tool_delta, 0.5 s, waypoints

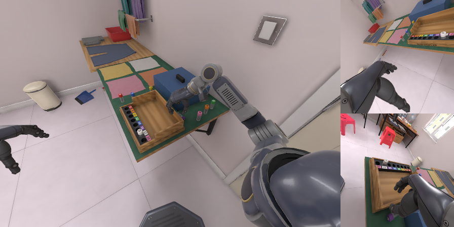R 37 430 423, -1 100 0, -99 -1 14, 39, tips 15 19 125, 24 74 125, 7 74 125, -10 41 66, -21 39 59. L -442 364 184, 1 100 0, 2 0 -100, 96, tips 15 12 123, 21 -106 124, 4 -106 125, -13 -107 122, -28 -104 102. Base. Camera 557, 0 72 69, 100 0 0

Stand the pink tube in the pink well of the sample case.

R430382512501499513499t500500500r500500500l500500500 L500500500
